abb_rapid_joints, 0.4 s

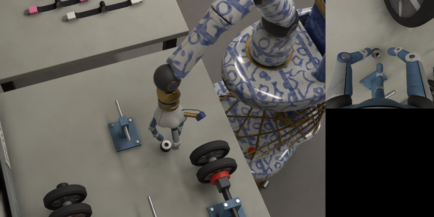R joints -19 26 -3 104 22 46 -25, 496 199 66, 2 26 -96, 89 44 14, 44, tips 0 -30 146, 26 15 147, -26 15 147. Torso joints 443. Base. Camera 810 806 1537, -20 -43 -88, -93 37 3
MoveAbsJ [-19.4,26.0,-2.8,104.1,21.6,46.3,-24.9], vmax, fine, tool0;
g_MoveTo 43.7;
Set_thumb [0.0,-29.9,146.5];
Set_index [25.7,14.9,146.6];
Set_middle [-25.9,15.0,146.6];
Set_torso [442.5];
Set_base [0.0,0.0,0.0];

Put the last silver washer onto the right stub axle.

MoveAbsJ [-26.5,28.5,-7.4,98.0,11.6,51.5,-14.0], vmax, fine, tool0;
g_MoveTo 44.1;
Set_index [26.1,15.2,146.6];
Set_middle [-26.4,15.2,146.5];
